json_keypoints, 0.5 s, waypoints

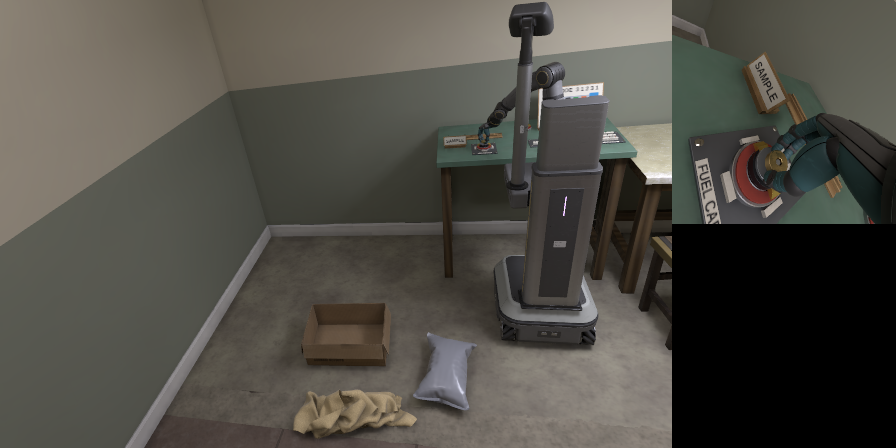R 375 269 49, 2 2 -100, 85 53 3, 21, tips 12 21 104, 21 54 106, 6 55 105. Base. Camera -1815 417 948, 81 27 -52, 22 -96 -16
{"arm": {"points": [372.5, 266.6, 168.6, 358.2, 258.5, 48.0, 392.7, 279.9, 49.3], "thumb": [12.5, 21.3, 104.0], "index": [21.1, 54.2, 105.7], "middle": [5.7, 55.0, 105.0]}, "base": [0.0, 0.0, 0.000]}

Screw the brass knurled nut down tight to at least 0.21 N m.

{"arm": {"points": [373.2, 270.4, 169.3, 365.5, 271.8, 48.8, 390.4, 265.4, 49.9], "thumb": [16.1, 31.9, 101.4], "index": [19.4, 46.3, 103.6], "middle": [5.6, 51.5, 103.7]}}
